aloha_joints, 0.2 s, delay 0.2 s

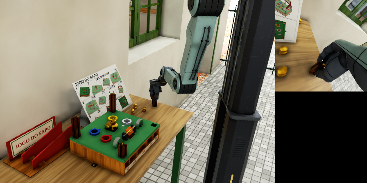R joints 78 12 73 8 -48 -12, 238 -553 64, 0 0 -100, 36 -93 0, 22, tips 19 35 148, 31 76 150, 8 76 149, -14 49 71. Torso joints 834. Base. Camera 268 1071 857, 5 -91 -42, -100 -7 4
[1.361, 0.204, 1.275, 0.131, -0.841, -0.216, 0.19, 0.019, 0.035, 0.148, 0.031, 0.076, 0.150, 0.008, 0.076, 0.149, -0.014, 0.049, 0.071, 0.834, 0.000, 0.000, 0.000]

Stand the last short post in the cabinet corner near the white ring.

[1.372, 0.166, 1.467, 0.166, -1.003, -0.275, 0.06, 0.021, 0.057, 0.141, 0.029, 0.064, 0.146, 0.007, 0.065, 0.145, -0.014, 0.051, 0.068, 0.835, 0.000, 0.000, 0.000]
